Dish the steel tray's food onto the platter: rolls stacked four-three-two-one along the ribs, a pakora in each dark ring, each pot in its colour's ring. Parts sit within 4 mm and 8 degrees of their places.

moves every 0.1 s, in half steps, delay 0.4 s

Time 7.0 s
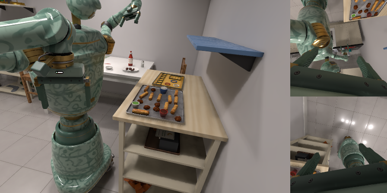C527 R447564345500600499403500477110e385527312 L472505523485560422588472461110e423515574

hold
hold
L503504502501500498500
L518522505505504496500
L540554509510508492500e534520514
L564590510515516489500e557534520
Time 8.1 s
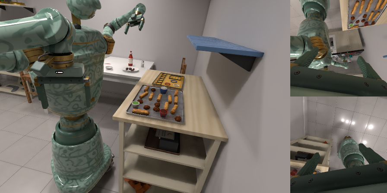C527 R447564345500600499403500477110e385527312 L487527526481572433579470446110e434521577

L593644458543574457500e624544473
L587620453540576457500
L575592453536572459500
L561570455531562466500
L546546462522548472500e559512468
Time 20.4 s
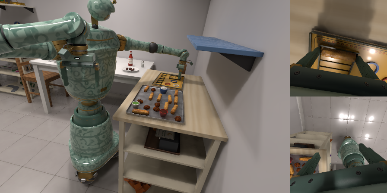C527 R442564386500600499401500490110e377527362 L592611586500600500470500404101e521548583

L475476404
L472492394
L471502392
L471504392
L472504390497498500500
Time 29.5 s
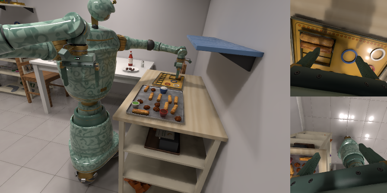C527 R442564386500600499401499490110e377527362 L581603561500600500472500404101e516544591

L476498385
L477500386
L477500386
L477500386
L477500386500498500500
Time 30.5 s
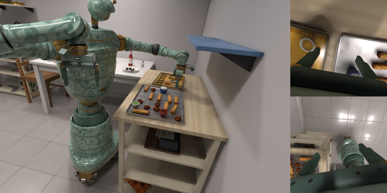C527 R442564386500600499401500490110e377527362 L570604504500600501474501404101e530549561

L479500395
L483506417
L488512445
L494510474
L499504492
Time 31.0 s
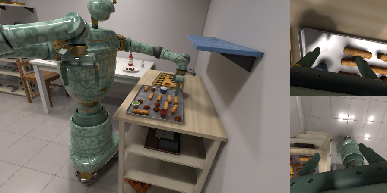C527 R442564386500600499401500490110e377527362 L564604472500600500475500403101e532550536

hold
hold
hold
hold
L499498502
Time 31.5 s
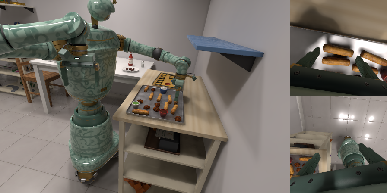C527 R442564386500600500401500490110e377527362 L563606465500600500475500403101e531551529

hold
L500498503
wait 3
L497510500
L497522500
L497534500
L500534500500500500497
L500524500
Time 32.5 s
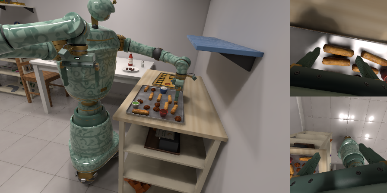C527 R442564386500600500401500490110e377527362 L563607465500600500475500403101e531551530

L500510500500500500497
hold
L499500502500500500497
hold
hold
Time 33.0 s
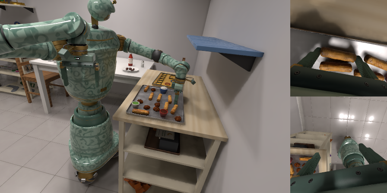C527 R442564386500600500401500490110e377527362 L563614465500600500475500403095e530555529

L499498502500500500497
hold
hold
L500500500500500500497
hold
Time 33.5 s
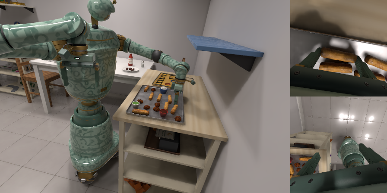C527 R442564386500600500401500490110e377527362 L563614465500600500475500403092e530555529

hold
L500500500500500500497
hold
L499490502
L499470502
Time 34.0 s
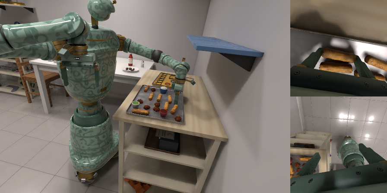C527 R442564386500600500401500490110e377527362 L563614465500600500475500403088e530555529

L501452516500500500497
L506440543500500500496
L509450575
L514470595
L514488608500502500500
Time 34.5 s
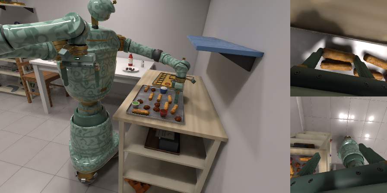C527 R442564386500600500401500490110e377527362 L563609466500600500475500403085e531552530

L515496611
L513498610500502500497
L514498608499500502496
L515498611500500503508
L515500611
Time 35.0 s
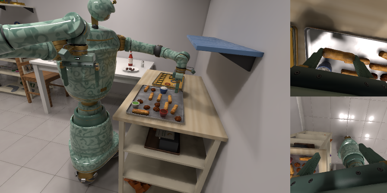C527 R442564386500600500401500490110e377527362 L566602490500600500474500403083e531548553

L513500610501502498508
L513498610
L514496608
L516498609
L516500609502502501500
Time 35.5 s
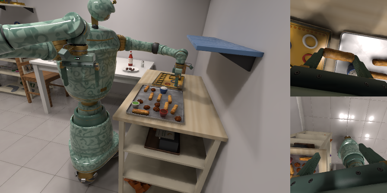C527 R442564386500600500401500490110e377527362 L570602521500600500473500404081e525546575

L513500610
L513498610
L513498610500500500500
L514498608
L514498608
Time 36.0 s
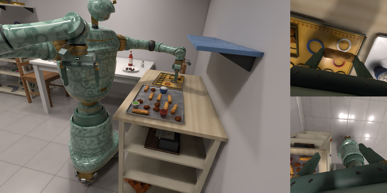C527 R442564386500600500401500490110e377527362 L574601546500600500472500404080e517544589

L516498606500502500500
L516500606
L512504591
L507510566
L504510539
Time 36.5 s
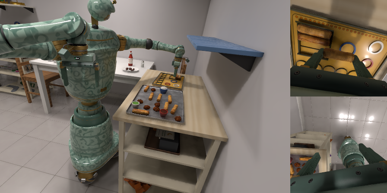C527 R442564386500600500401500490110e377527362 L578601575499600500471499404080e510542597

hold
L500500503
hold
hold
hold
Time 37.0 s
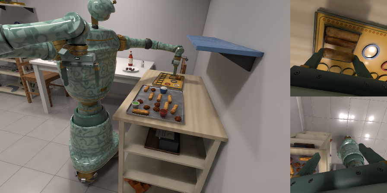C527 R442564386500600500401500490110e377527362 L580603590500600500471500404080e509542598

hold
hold
L500498497
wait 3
L499512502
L500524503
L499532502
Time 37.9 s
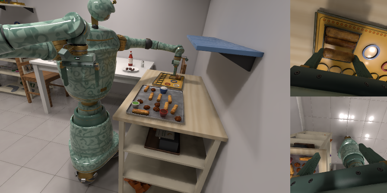C527 R442564386500600499401500490110e377527362 L580603589500600500471500404080e509542598

L500532500
L498524499
L500514500500500500521
hold
hold
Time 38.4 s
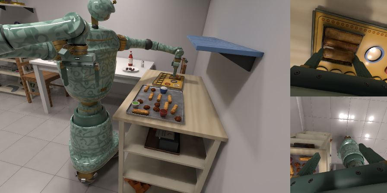C527 R442564386500600499401500490110e377527362 L580610590499600500471500404080e510544597

hold
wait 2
L497480500
L493460495
L476452471
L455458442
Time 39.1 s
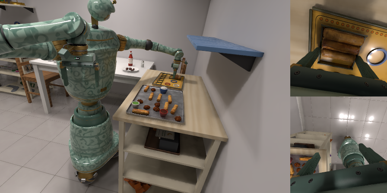C527 R442564386500600499401500490110e377527362 L581611590500600500471500404101e510544597

L439474423
L431490414500498500500
L427500412
L428502411
L428504411
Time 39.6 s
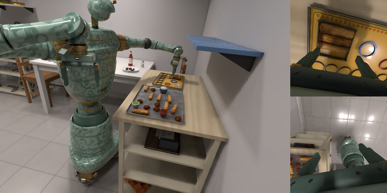C527 R442564386500600499401500490110e377527362 L573602580500600500471500404101e505541602

L428504411499498502500
L428504411
L428504408
L430504409
L428504411499498502500
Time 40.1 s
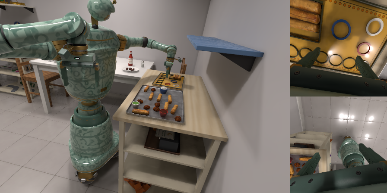C527 R442564386500600499401499490110e377527362 L555602557501600501472501404101e501540605

L428504411e537512465
L427502409e542510461
L428502411
L430504412
L432504413500498500500
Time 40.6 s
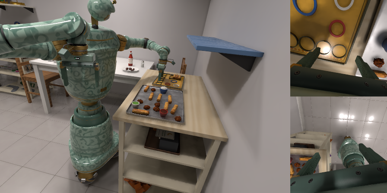C527 R442564386500600499401500490110e377527362 L538603536500600501473501404101e508543599

L435506418
L448510434
L465514456
L482510480
hold
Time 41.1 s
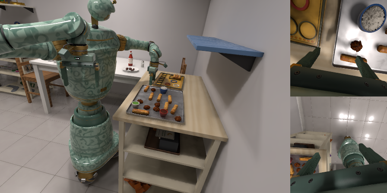C527 R442564386500600499401500490110e377527362 L520604513501600501474501403101e521549583

L498498499
hold
L500500500
L498506499
L497516498
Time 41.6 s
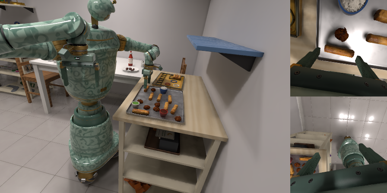C527 R442564386500600499401500490110e377527362 L514606505500600500474500403101e524552576

L497530498
L498540499500500500497
L498530499
L497514500500500500497
L500502500498500499500
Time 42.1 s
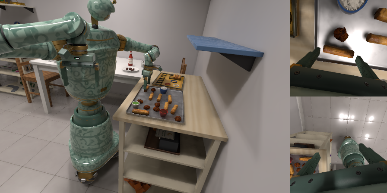C527 R442564386500600500401500490110e377527362 L513610505500600500474500403101e524553576

L500500500498500499497
hold
L499498502
L499498502500500500497
hold
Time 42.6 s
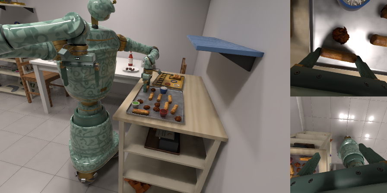C527 R442564386500600499401500490110e377527362 L513614504500600500474500403093e523555576

L500496500
L500480500500500500497
L502458504
L516440523
L531434546502500501497
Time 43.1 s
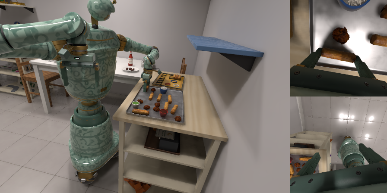C527 R442564386500600500401500490110e377527362 L513613504500600500474500403089e523555576

L547452569
L558478585499502502500
L565494592
L565500595500500500497
L564500594501500498496
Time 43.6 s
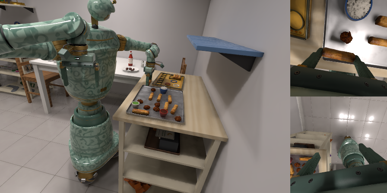C527 R442564386500600500401500490110e377527362 L521600515500600500474500403086e519547585

L564500594
L565500595501502498500
L565502595
L564502594
L565500592500500500497
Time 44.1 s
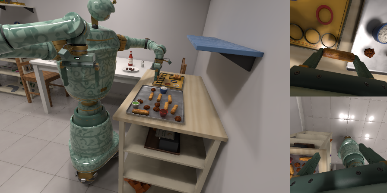C527 R442564386500600500401500490110e377527362 L538600539500600499473499404083e505541602

L565500592500502500496
L566500593501502498508
L565502592
L565502592501500498508
L565502592
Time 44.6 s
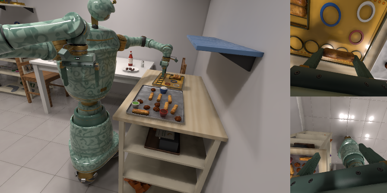C527 R442564386500600500401500490110e377527362 L553600561499600499472499404081e498539607

L561504587501502498500
L546510567503502500508
L532512545
L517508522
L507502505
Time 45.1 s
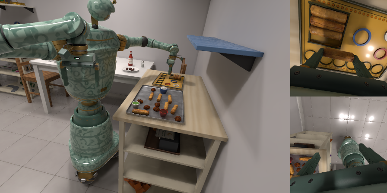C527 R442564386500600499401500490110e377527362 L571601587500600499471499404081e501540605

hold
hold
hold
hold
L500510500
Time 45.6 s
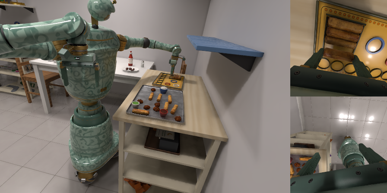C527 R442564386500600499401500490110e377527362 L574603592500600500471500404080e504541603

L501524498
L500534500
L500534500
L500524500
L500514500498500499521
L500506500
L499502502500500500500
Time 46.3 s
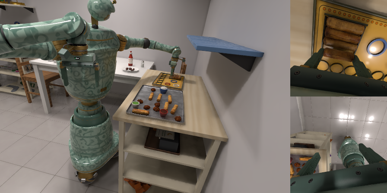C527 R442564386500600499401500490110e377527362 L575608591500600500471500404080e504543602

hold
hold
hold
L500478500
L497458493
L488448462
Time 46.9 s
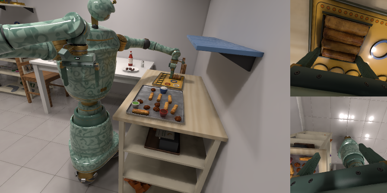C527 R442564386500600499401500490110e377527362 L575611591500600500471500404101e504543602

L476454429
L471468406
L465484397
L464492391499498502500
L464496391
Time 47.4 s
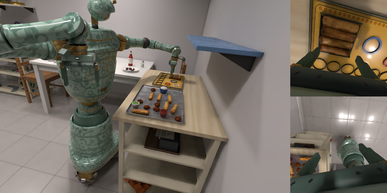C527 R442564386500600499401500490110e377527362 L572602584500600500471500404101e503541603

L464496391
L464496391500498500500
L464494391
L464496391
L464496391e541514453
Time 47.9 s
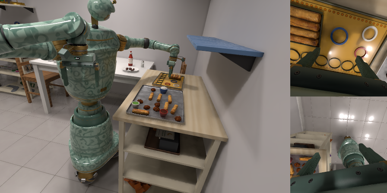C527 R442564386500600499401499490110e377527362 L563600557500600500472500404101e506542601

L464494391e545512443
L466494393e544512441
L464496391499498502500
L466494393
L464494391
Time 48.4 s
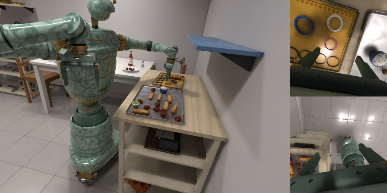C527 R442564386500600499401500490110e377527362 L554598528500600500473500404101e516546589

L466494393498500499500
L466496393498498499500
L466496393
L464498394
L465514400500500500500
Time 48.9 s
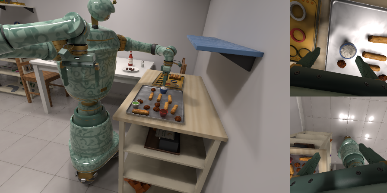C527 R442564386500600499401500490110e377527362 L544597497500600500474500403101e527550569

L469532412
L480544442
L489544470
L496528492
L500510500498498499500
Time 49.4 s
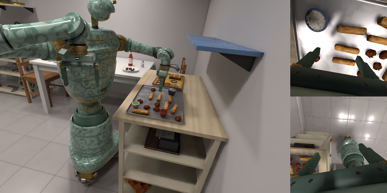C527 R442564386500600499401500490110e377527362 L536601472500600500475500403101e531553545

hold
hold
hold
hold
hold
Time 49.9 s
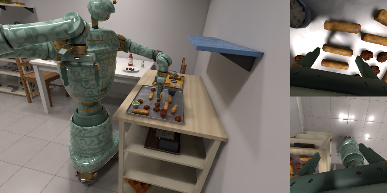C527 R442564386500600500401500490110e377527362 L535606470500600500475500403101e530557541

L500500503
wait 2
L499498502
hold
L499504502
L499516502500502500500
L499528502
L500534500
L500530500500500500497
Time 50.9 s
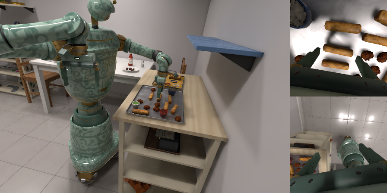C527 R442564386500600500401500490110e377527362 L535607470500600500475500403101e530557542

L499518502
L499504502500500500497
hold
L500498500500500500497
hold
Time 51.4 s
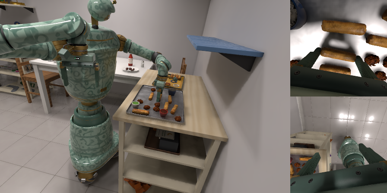C527 R442564386500600500401500490110e377527362 L535614470500600500475500403098e529561542

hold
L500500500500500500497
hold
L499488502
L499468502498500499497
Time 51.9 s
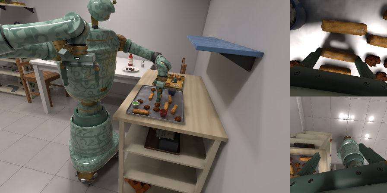C527 R442564386500600500401500490110e377527362 L535614470500600500475500403092e529561542

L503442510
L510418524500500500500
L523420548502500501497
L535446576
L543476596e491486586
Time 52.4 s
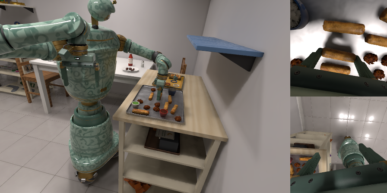C527 R442564386500600500401500490110e377527362 L536605472500600499475499403088e530558543

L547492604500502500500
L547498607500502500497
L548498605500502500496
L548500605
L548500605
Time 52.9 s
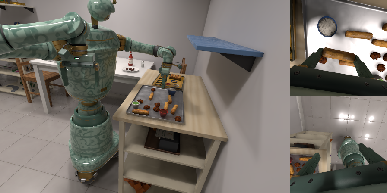C527 R442564386500600500401500490110e377527362 L546596493500600500474500404085e530550560

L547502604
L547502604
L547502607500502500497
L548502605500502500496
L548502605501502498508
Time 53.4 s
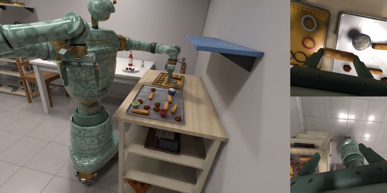C527 R442564386500600500401500490110e377527362 L558596520500600499473499404083e522547580

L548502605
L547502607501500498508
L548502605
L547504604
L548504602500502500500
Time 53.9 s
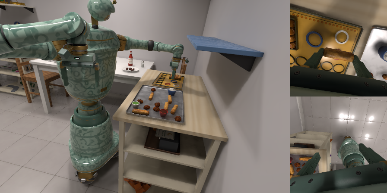C527 R442564386500600500401500490110e377527362 L571597548500600499472499404081e515544592

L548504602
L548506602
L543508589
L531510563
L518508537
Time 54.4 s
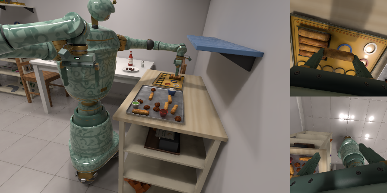C527 R442564386500600500401500490110e377527362 L584598575499600499471499404080e514543593

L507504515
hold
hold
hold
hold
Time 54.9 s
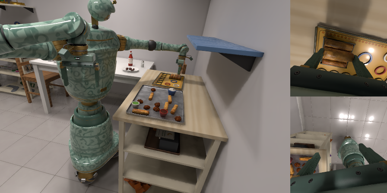C527 R442564386500600499401500490110e377527362 L589600587500600499471499404080e517544588

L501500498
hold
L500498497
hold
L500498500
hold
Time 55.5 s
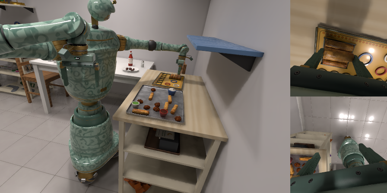C527 R442564386500600499401500490110e377527362 L590600587500600499471499404080e518544588

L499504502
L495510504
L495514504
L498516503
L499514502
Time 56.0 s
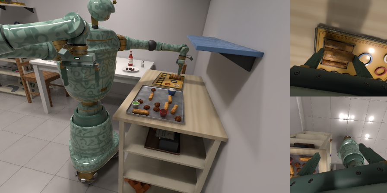C527 R442564386500600500401500490110e377527362 L590601587500600500471500404080e518544588

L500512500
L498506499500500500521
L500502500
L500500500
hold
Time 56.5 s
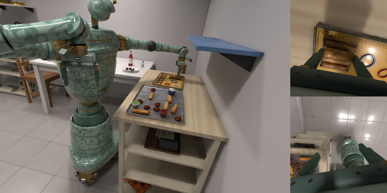C527 R442564386500600499401500490110e377527362 L589605587500600500471500404080e517545588

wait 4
L499498502
L498498503
hold
hold
hold
L500480497
